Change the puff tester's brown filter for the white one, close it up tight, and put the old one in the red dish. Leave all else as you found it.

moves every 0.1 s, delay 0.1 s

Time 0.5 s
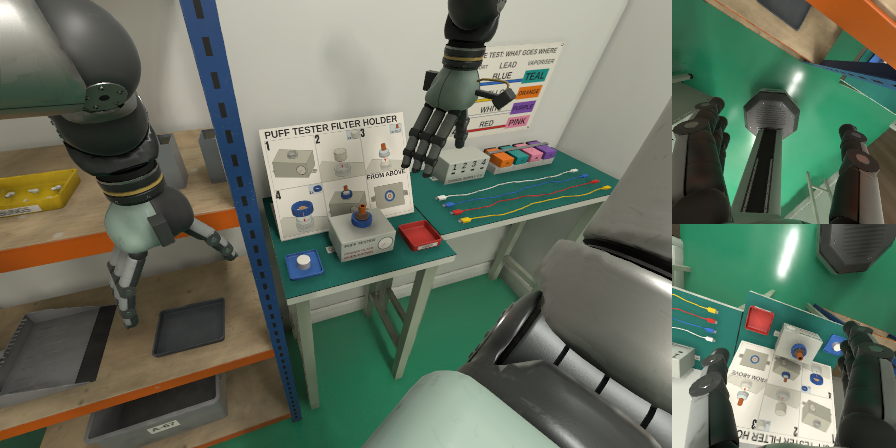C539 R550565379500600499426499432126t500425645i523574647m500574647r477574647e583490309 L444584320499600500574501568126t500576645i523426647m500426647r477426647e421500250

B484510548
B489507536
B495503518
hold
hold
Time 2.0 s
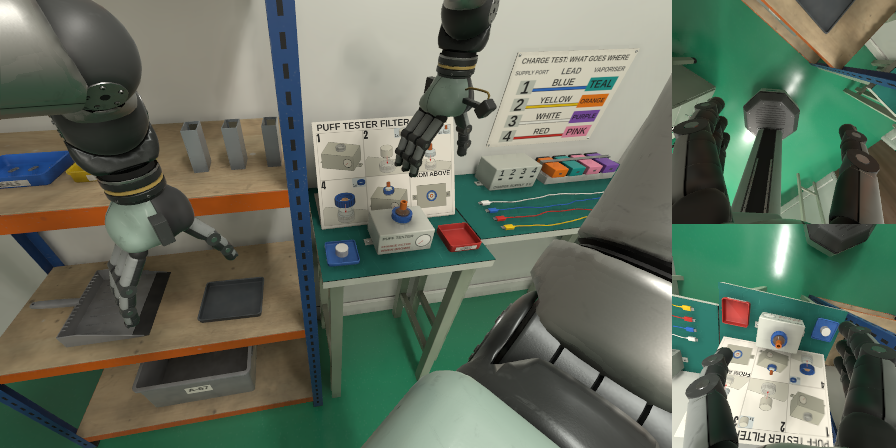C539 R550569384500600499407500464119t500430645i523567647m500567647r477567647e579490312 L444583321499600500574500568126t500576645i523426647m500426647r477426647e421500249

R496522516501552501500t500509500i500490500m500490500r500490500e499515521
R496523516500554500500t500507499i500489499m500489499r500489499e496514520
R496523516500554500500t500506499i500489499m500489499r500489499e495514521
R495522516501553500500t500506500i500489500m500489500r500489500e495515520
R496524516501553501500t500507499i500490500m500490500r500490500e495516519
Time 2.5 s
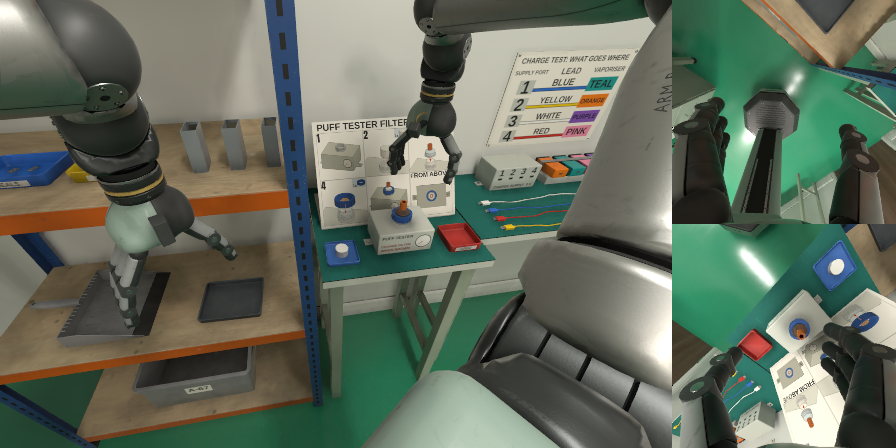C539 R547582393500600499420501560091t500442645i523551646m500551646r477551646e577497323 L444584321499600500574501568126t500576645i523426647m500426647r477426647e421500248

R496525516501553501500t500508499i500494500m500494500r500494500e496519520 L500499498
R496526516501554500500t500509500i500495500m500495500r500495500e493518520
R496527516501551500500t500510500e493519520
R496527515501547501500t500502500i500497500m500497500r500497500e495522520
R497522510501536501500t500513500i500491500m500491500r500491500
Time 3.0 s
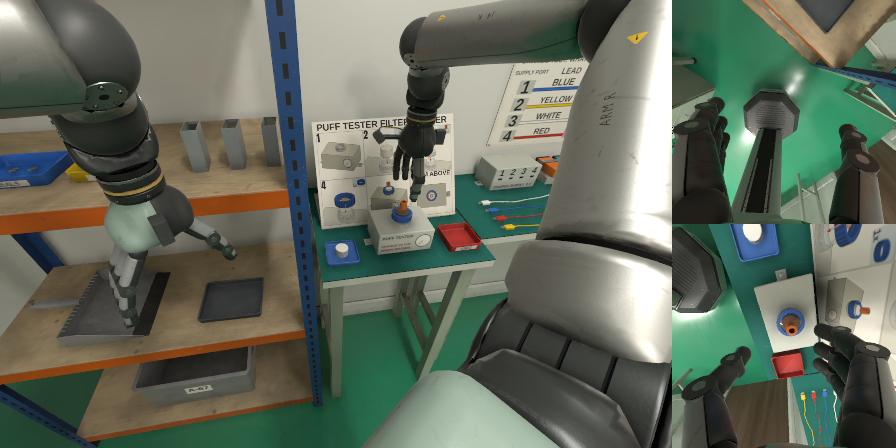C539 R545597403500600500506500600071t500453645i523542646m500542646r477542646e574507333 L444583321499600500574501568126t500576645i523426647m500426647r477426647e421500248

R498515506500525501500t500501500i500499500m500499500r500499500
R499507502500513500500t500502500
R500501499501504500500t500500499
R500499498t500501500i500502500m500502500r500502500
hold
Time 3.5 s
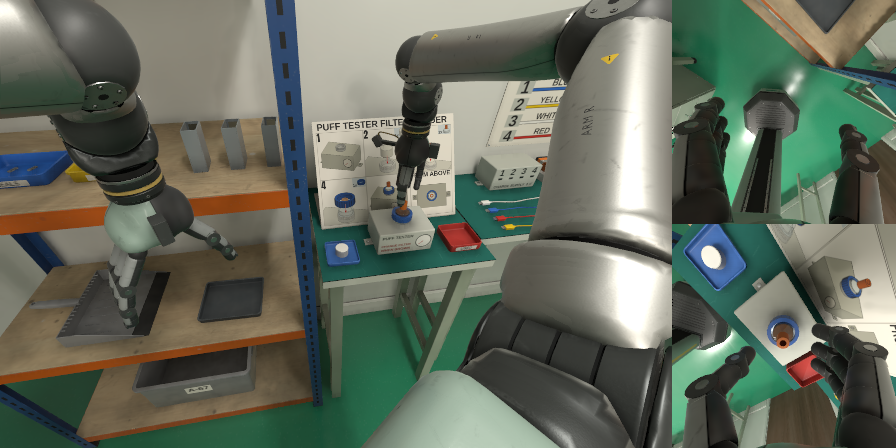C539 R545603406500600500537500593065t500457645i523540646m500540646r477540646e574513338 L444583320499600500574501568126t500576645i523426647m500426647r477426647e421500248

hold
hold
R500498498
R500497497
hold
hold
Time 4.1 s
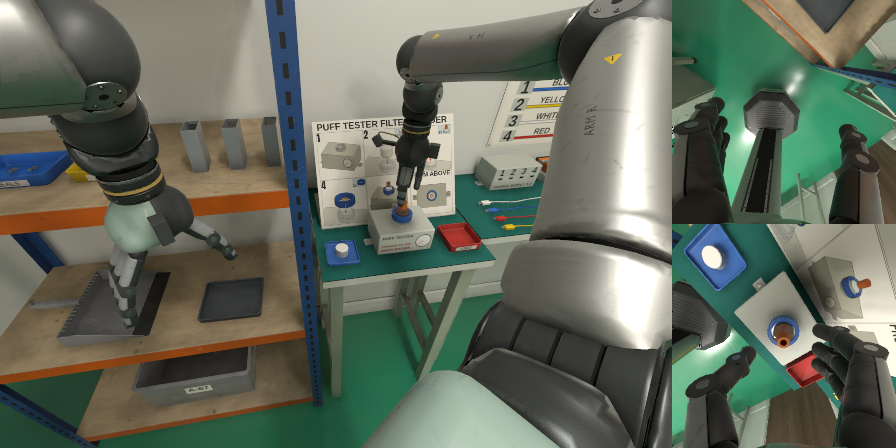C539 R545603406500600500537500593065t500458645i523540646m500540646r477540646e574513337 L444583321499600500574501568126t500576645i523426647m500426647r477426647e421500248

hold
R500507498t500502500i500498500m500498500r500498500
R501517498500499500500t500503500
R501524498500498500500t500510499i500495500m500495500r500495500
R501528498t500502500i500499500m500499500r500499500
R501525497t500499500
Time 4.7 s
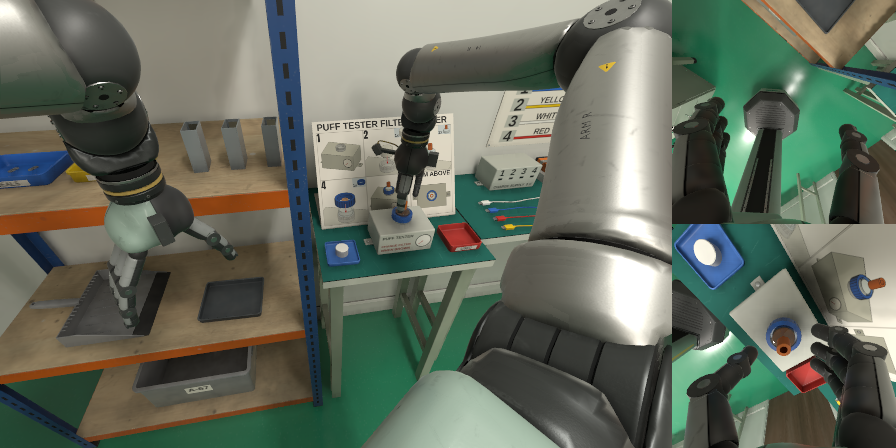C539 R545610405500600500535500593060t500461645i523538647m500538647r477538647e576516339 L444583321499600500574501568126t500576645i523426647m500426647r477426647e421500248

R500518498
R500509498
hold
hold
hold
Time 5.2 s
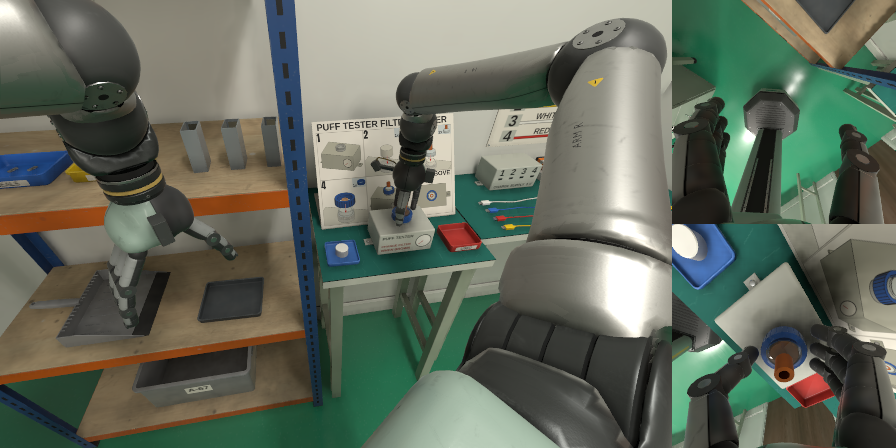C539 R545619405500600500535500594060t500461645i523538646m500538646r477538646e577520340 L444583320499600500574501568126t500576645i523426647m500426647r477426647e421500248

hold
R500499498500499500500t500503500i500497500m500497500r500497500
R500498497500497500500t500507500i500493500m500493500r500493500
R500498497500497500500t500510500i500490500m500490500r500490500
R500498498500497500500t500512500i500489500m500489500r500489500
R500499498500496500500t500512500i500488500m500501500r500488500
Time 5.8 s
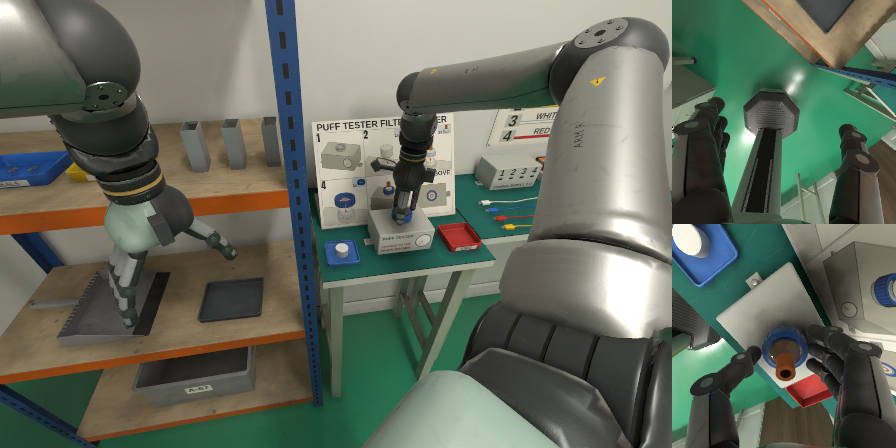C539 R545619405500600500533500595053t500464645i523534647m500534647r477534647e577520340 L444583321499600500574501568126t500576645i523426647m500426647r477426647e421500248

R500499498500491500500t500504499i500500499m500497499r500500499
R500499498500473500500t500512496i500498499m500490498r500498499
R501499499501454500500t500521492i500493497m500484496r500494497
R500498500501446500500t500522492i500491497m500483496r500491497e487485498
R500497500500446499500t500523492i500490497m500481496r500490497
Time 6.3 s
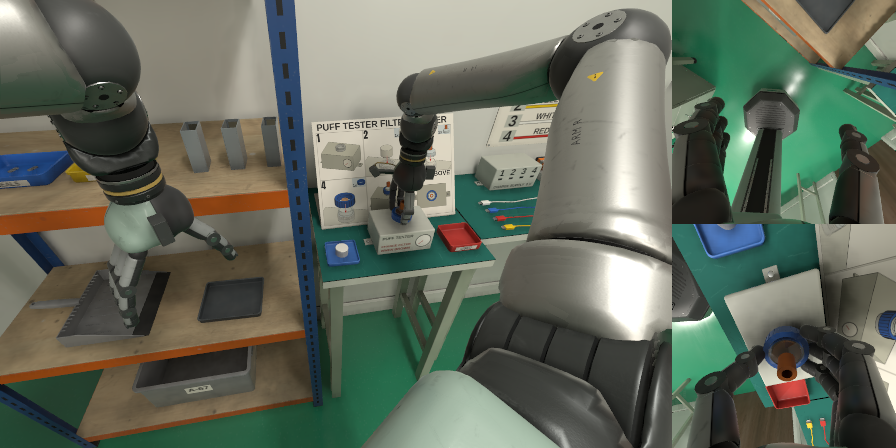C539 R545619404500600500491500600047t500470645i523526646m500534647r477526646e576517340 L444583321499600500574501568126t500576645i523426647m500426647r477426647e421500248

R500497500500446499500i500491498r500491498
R500497501501445500500
R499497501501445500500
R499497501500445500500
R498498501500444500500e479488499
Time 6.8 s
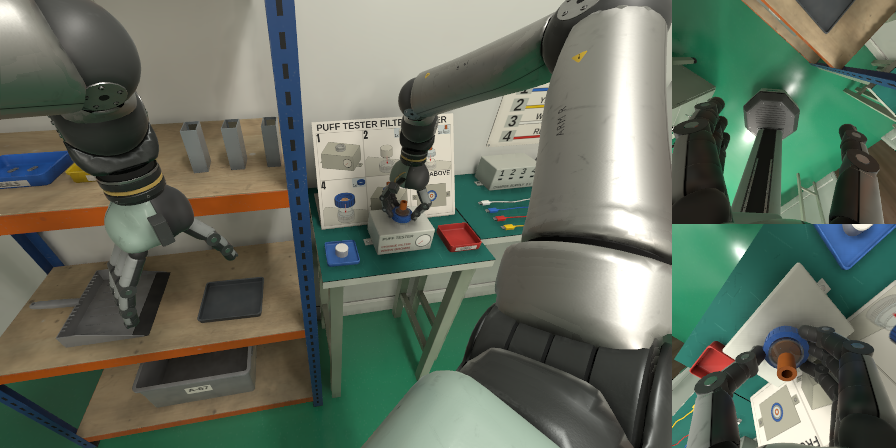C539 R546619405500600500410500544046t500470644i523525645m500534647r477525645e569510338 L444583321499600500574501568126t500576645i523426647m500426647r477426647e421500248

R498498500501445500500e484491499
R498497500501445500500e490496501
R498498500500445500500e494500502
R497498500501445499500e496501502
R497497499501444499500e498502502
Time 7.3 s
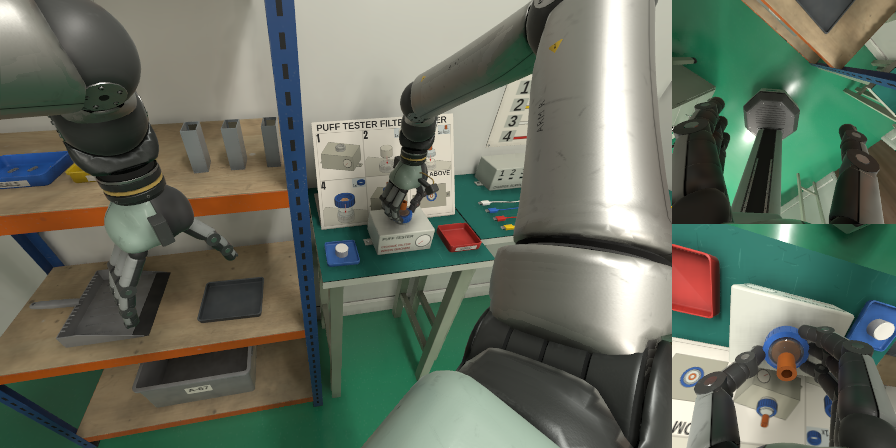C539 R546619405500600499411499454046t500470644i523525646m500534647r477524645e563506338 L444584321499600500574501568126t500576645i523426647m500426647r477426647e421500248

R497498499501445500500e498502502
R497498499500445500500e499502502
R497497498500444500500e498502502
R497498498501445500500e499502501
R497498498501445500500e499501501
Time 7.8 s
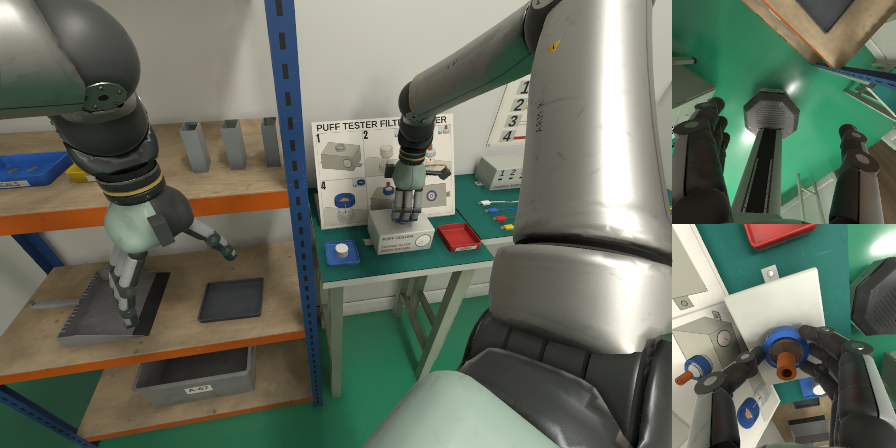C539 R545619405500600499496499400046t500470644i523525646m500534647r477524645e562506338 L444584320499600500574501568126t500576645i523426647m500426647r477426647e420500248

R498498497501445500500e498501502
R498498497501446500500e498500501
R498498497501446500500e500502501
R499498497500445500500e500502502
R499498497500445500500e500502502
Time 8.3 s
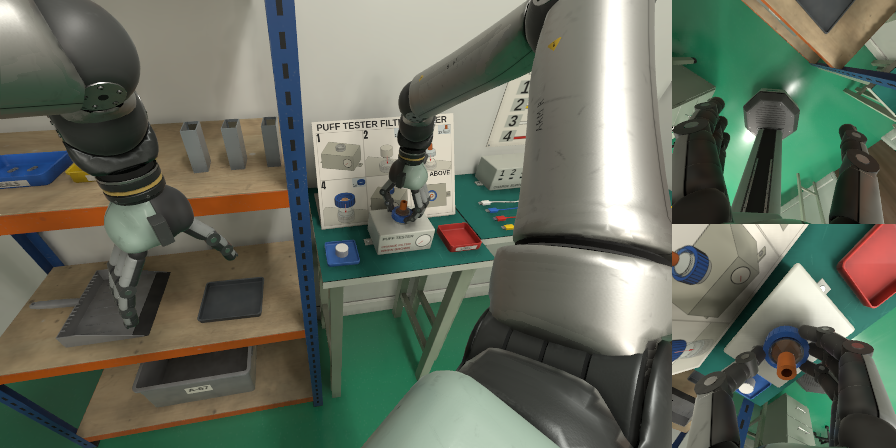C539 R545618405500600500589500455046t500470644i523525646m500534646r477524645e562505337 L444583320499600500574501568126t500576645i523426647m500426647r477426647e421500248

R499498497501445500500e500502501
R500498497501447500500e498501501
R500498498500459500500e498501502
R500498498500472500500
R500498499500485500500
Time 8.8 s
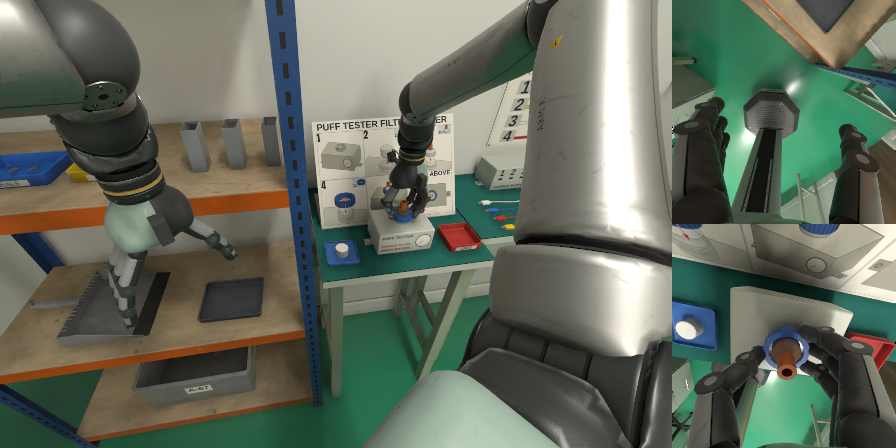C539 R545618405500600500588500547046t500470644i523525646m500534647r477525646e562505337 L444583321499600500574501568126t500576645i523426647m500426647r477426647e421500248

hold
hold
R500498499500502500500t500518495i500494499m500485497r500494499
R500498499500503500500t500506499i500498500m500495500r500498500
R500498499500503500500t500499500i500501500m500501500r500500499
